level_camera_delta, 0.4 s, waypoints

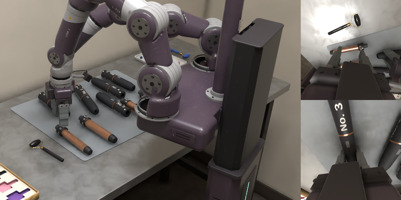R -256 947 1569, 1 100 0, 74 -1 67, 34. L -223 861 1385, 0 100 0, -33 0 94, 56. Base. Camera 1814, 4 49 87, 100 -7 0

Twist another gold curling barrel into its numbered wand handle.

R503475501500497500466 L500500500500496500500 B500500500
